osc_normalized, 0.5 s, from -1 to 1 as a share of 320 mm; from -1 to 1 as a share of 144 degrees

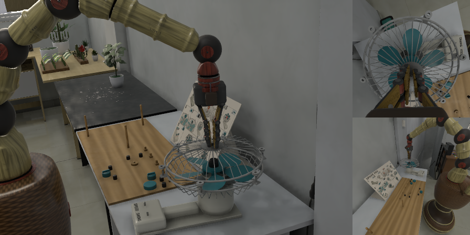R 649 -253 980, 0 0 -100, -96 29 0, 7. Base. Camera 207 -1337 1476, 28 90 -33, 94 -32 -8

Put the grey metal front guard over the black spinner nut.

[0.005, -0.005, -0.019, 0.000, 0.000, -0.003, 0.99, 0.000, 0.000, 0.000]
